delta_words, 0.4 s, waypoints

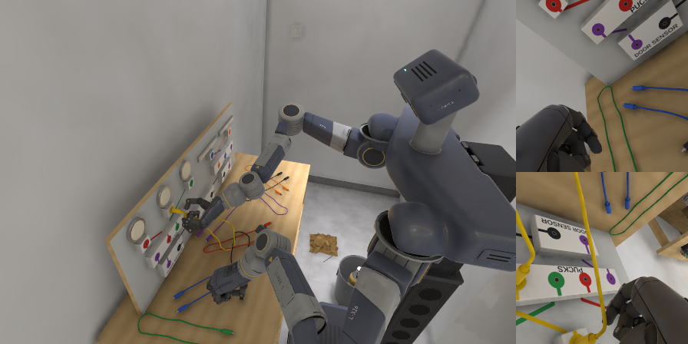R -223 623 620, -99 -4 14, -12 70 -70, 12, tips 17 28 106, 17 66 108, 6 43 74, -10 40 64, -21 38 58. L -67 735 413, 0 99 -13, 100 0 -4, 11, tips 17 -28 106, 17 -66 108, 6 -43 74, -10 -40 66, -22 -39 60. Base. Camera 878, 1 59 80, 100 -2 0

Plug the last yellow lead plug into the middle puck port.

R left 3 away 1 ccw 1 tipleft 1 close 4t500504500i500496500m500500500r500500502l500501501 L near 1t500500500i500500500m499500499r500500500l500500500 B500500500
